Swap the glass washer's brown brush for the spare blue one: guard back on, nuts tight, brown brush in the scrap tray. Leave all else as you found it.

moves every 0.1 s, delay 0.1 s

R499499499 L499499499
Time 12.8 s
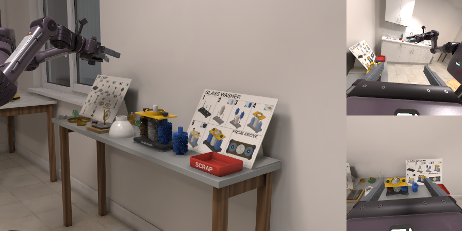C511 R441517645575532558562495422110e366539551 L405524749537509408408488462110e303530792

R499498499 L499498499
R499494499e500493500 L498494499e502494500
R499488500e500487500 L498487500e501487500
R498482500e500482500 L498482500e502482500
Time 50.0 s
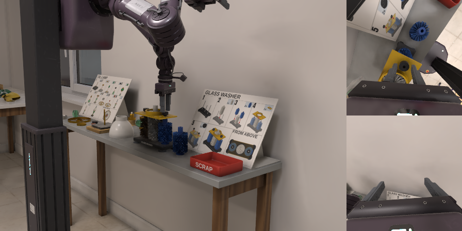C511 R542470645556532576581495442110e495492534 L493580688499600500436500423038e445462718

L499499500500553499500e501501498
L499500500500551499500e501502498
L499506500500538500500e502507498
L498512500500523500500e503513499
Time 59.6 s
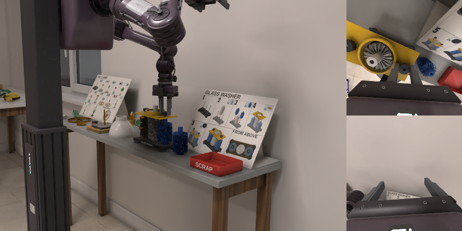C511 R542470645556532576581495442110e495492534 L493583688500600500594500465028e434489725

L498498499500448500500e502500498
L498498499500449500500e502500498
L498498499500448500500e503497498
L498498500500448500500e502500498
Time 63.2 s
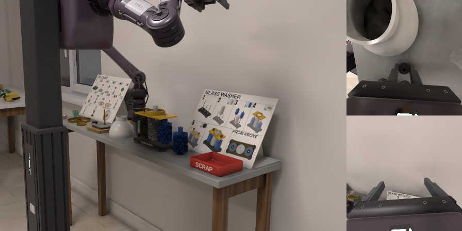C511 R542470645556532576581495442110e495492534 L459622740500600500576500565028e408498739

L498503499
hold
hold
hold
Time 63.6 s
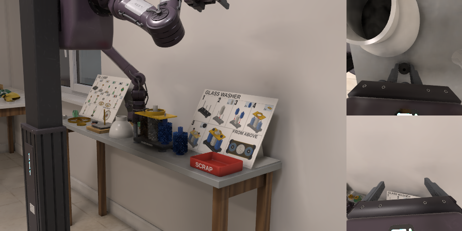C511 R542470645556532576581495442110e495492534 L459623740500600500576500565028e408498739

L499500500
hold
hold
hold
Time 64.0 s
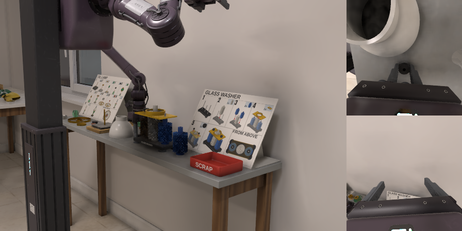C511 R542470645556532576581495442110e495492534 L459623740500600500576500565028e408498739

L499499500
hold
hold
hold
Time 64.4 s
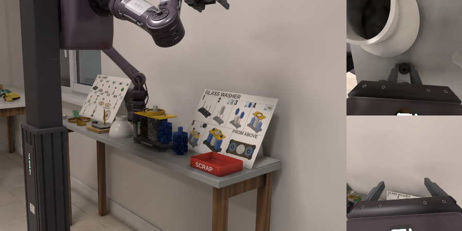C511 R542470645556532576581495442110e495492534 L459623740500600500576500565028e408498739

L499499500500500500516
hold
hold
hold
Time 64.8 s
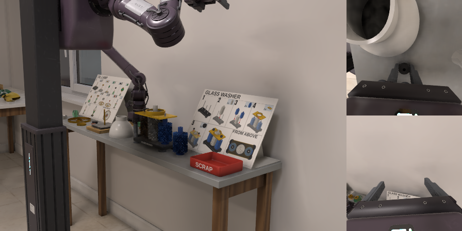C511 R542470645556532576581495442110e495492534 L459623740500600500576501565028e408498739

hold
hold
L499496500
L498484500
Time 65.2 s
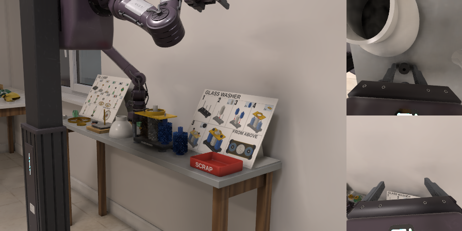C511 R542470645556532576581495442110e495492534 L459622740500600500576501565044e408498739

L498470500
L499458499
L499451499
L499448500e487471513
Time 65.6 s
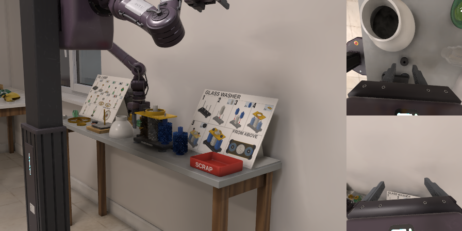C511 R542470645556532576581495442110e495492534 L459605740500600500576500565044e401488746

L499448499e488471511
L500449496500502500500e491474508
L503453491500505500497
L508468480500510501500
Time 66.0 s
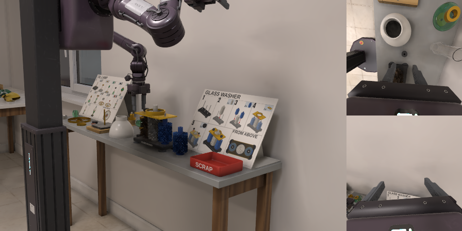C511 R542470645556532576581495442110e495492534 L460582738501600500578499562044e396476750

L513484470500515501500
L516494466500518500500
L516498467500518500497
L514499468500516500500
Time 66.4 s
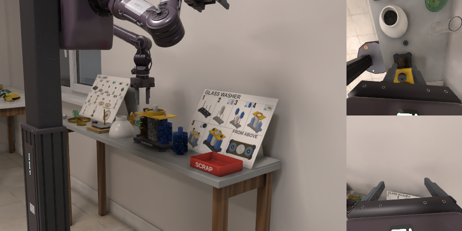C511 R542470645556532576581495442110e495492534 L467578724500600500591500541038e405475748

L511499472499519500500
L505500484499531500500e517493494
L500500496500542500500
L499499500500547499500
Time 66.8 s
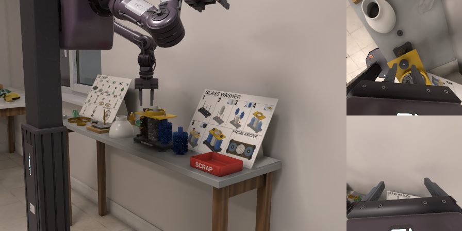C511 R542470645556532576581495442110e495492534 L470578717499600500600501495038e412473745

L498499500499548499500
L498499501500548500500
L499500500500549500500e510487496
L499500500500548500500
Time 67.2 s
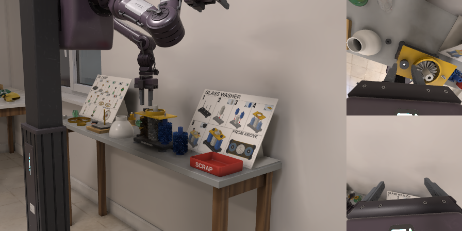C511 R542470645556532576581495442110e495492534 L470578717500600500569500428038e414468744

L499499500500548500500
L499499500500548500500e504495499
L499499500500548499500
L498499500500548500500e501500500
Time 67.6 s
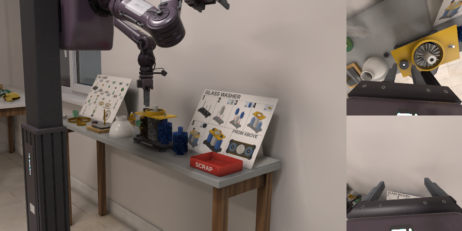C511 R542470645556532576581495442110e496492534 L470578717500600500502500400038e416464743

L498499500500548500500
L498500500499548500500e501500500
L499499500500549500500e500501501
L498500501500549500500e500505500
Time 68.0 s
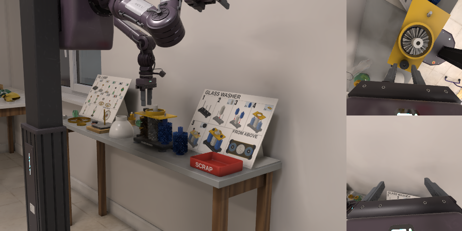C511 R542470645556532576581495442110e495492534 L470578717500600500433500425038e416464744

L499500500500548500500
L499500500500548500500e502500500
L499501500500544500500
L498507500500525500500
